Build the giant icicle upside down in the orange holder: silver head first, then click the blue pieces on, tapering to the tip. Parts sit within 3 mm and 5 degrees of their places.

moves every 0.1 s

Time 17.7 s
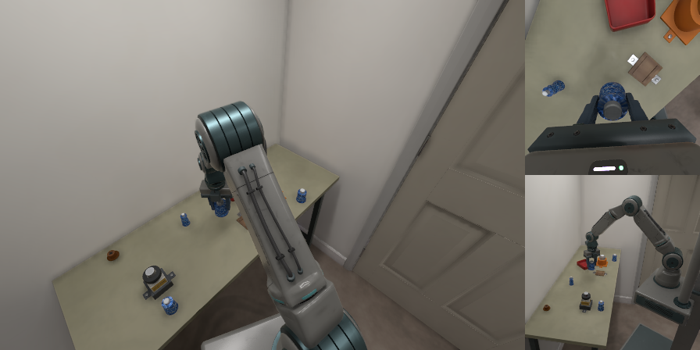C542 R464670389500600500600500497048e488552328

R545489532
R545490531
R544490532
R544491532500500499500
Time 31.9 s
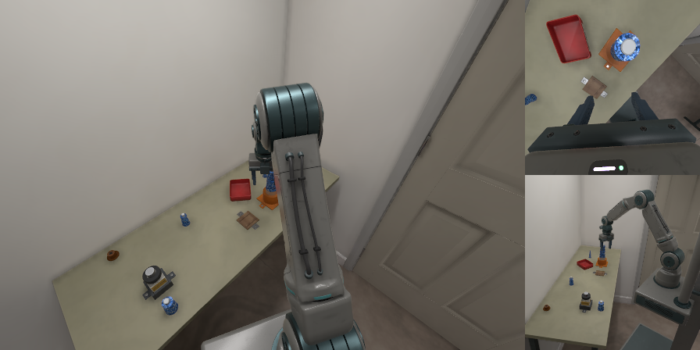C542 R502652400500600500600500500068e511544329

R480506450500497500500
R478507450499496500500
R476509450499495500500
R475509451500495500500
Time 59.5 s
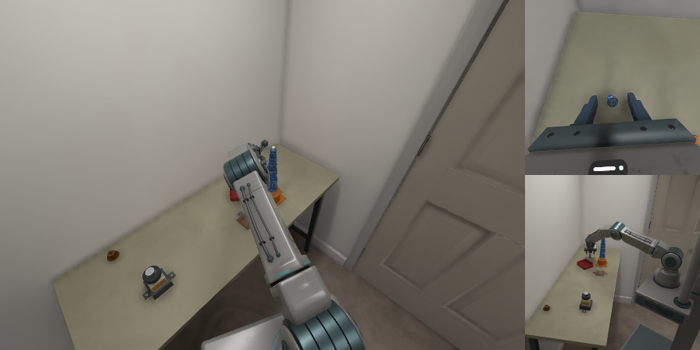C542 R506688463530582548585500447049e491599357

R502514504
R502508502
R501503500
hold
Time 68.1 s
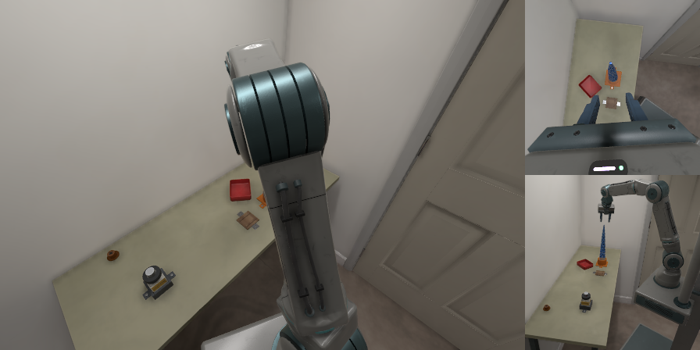C542 R501596407518594529585500447047e505531304

done
